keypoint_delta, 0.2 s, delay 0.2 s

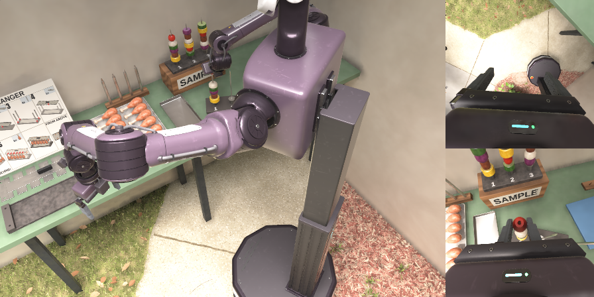R -117 1029 1338, -25 71 66, 94 -1 35, 30. L -427 952 633, 0 100 0, 50 0 86, 110. Base. Camera 1245, -5 76 65, 100 7 0

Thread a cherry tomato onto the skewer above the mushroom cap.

R500547500505500501494500497 L499500500 B500500500
